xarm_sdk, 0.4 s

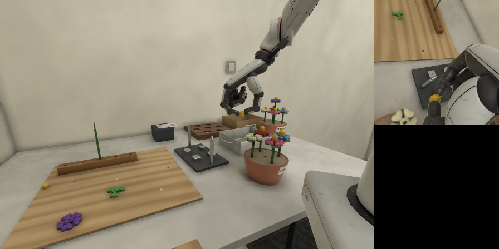R 342 -330 224, -13 4 -99, 99 7 -12, 3, tips 26 49 154, 26 83 157, 9 63 91, -14 60 82, -31 58 74. Base. Camera 290 298 365, 37 -89 -27, -92 -38 -1
arm.set_servo_cartesian([342.5, -329.6, 224.2, -173.0, -2.6, 93.7])
arm.set_gripper_position(20)
arm.move_thumb(26.1, 48.6, 153.8)
arm.move_index(25.5, 83.4, 157.0)
arm.move_middle(8.9, 62.8, 91.0)
arm.move_ring(-14.4, 60.1, 81.5)
arm.move_little(-30.8, 58.4, 73.9)
base.move(0.0, 0.0, 0.0)

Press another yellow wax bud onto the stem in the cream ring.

arm.set_servo_cartesian([302.2, -322.3, 207.1, -178.1, -1.2, 95.9])
arm.set_gripper_position(3)
arm.move_thumb(26.7, 52.2, 152.3)
arm.move_index(26.5, 80.1, 155.5)
arm.move_middle(8.9, 62.8, 90.9)
arm.move_ring(-14.9, 59.8, 82.0)
arm.move_little(-30.0, 57.9, 74.2)
base.move(-0.2, 0.1, 0.0)
